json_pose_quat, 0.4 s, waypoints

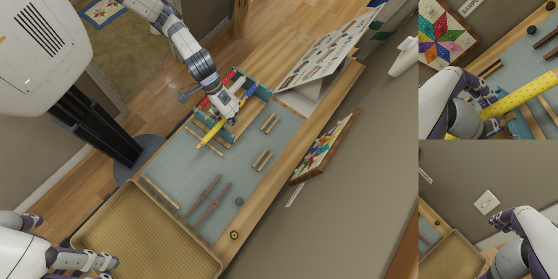R 445 -230 520, 0 0 -100, 100 0 0, 96, tips 15 -12 123, 21 106 124, 4 106 125, -13 107 122, -28 104 102. L 481 186 145, 0 0 -100, -97 23 0, 16, tips 15 -31 124, 24 -61 126, 6 -62 125, -10 -42 56, -22 -42 51. Base. Camera 593 -128 802, -18 32 -93, 90 44 -2
{"right": {"position": [0.445, -0.230, 0.520], "rotation": [0.000, -0.707, -0.707, 0.000], "gripper": 0.096, "thumb": [0.015, -0.012, 0.123], "index": [0.021, 0.106, 0.124], "middle": [0.004, 0.106, 0.125], "ring": [-0.013, 0.107, 0.122], "little": [-0.028, 0.104, 0.102]}, "left": {"position": [0.481, 0.186, 0.145], "rotation": [0.001, -0.621, 0.784, 0.002], "gripper": 0.016, "thumb": [0.015, -0.031, 0.124], "index": [0.024, -0.061, 0.126], "middle": [0.006, -0.062, 0.125], "ring": [-0.010, -0.042, 0.056], "little": [-0.022, -0.042, 0.051]}, "base": [0.000, 0.000, 0.000]}

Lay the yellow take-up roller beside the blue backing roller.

{"right": {"position": [0.445, -0.231, 0.520]}, "left": {"position": [0.539, 0.276, 0.133], "rotation": [0.002, -0.621, 0.784, 0.000], "gripper": 0.002, "thumb": [0.016, -0.045, 0.120], "index": [0.023, -0.054, 0.123], "middle": [0.006, -0.056, 0.123], "ring": [-0.011, -0.042, 0.056], "little": [-0.021, -0.041, 0.052]}, "base": [0.000, -0.001, -0.001]}
